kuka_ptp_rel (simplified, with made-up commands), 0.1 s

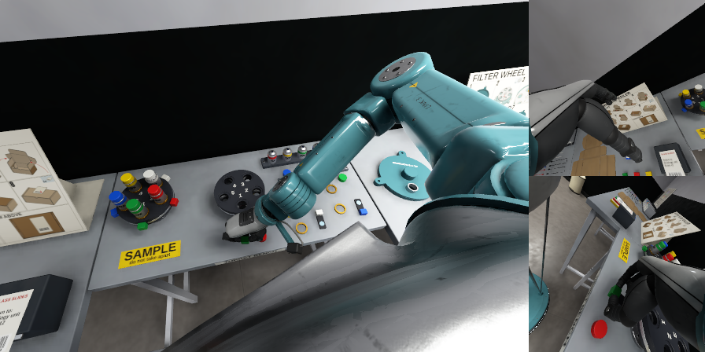R joints 83 45 -126 134 17 -42 60, 287 -90 57, 1 0 -100, 49 87 0, 7, tips 18 31 107, 18 61 109, 6 45 63. L joints 108 57 -49 97 80 -112 33, 446 351 529, 0 0 -100, -100 0 0, 96, tips 15 12 123, 21 -106 124, 4 -106 125. Torso joints 391. Base. Head -31 54. Camera 105 -38 588, 51 -31 -81, -52 -85 0

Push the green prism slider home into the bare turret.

R: PTP_REL {A1 0.88, A2 0.35, A3 -0.45, A4 -1.09, A5 2.91, A6 2.69, A7 -4.30}
R: GRIP(0.0)
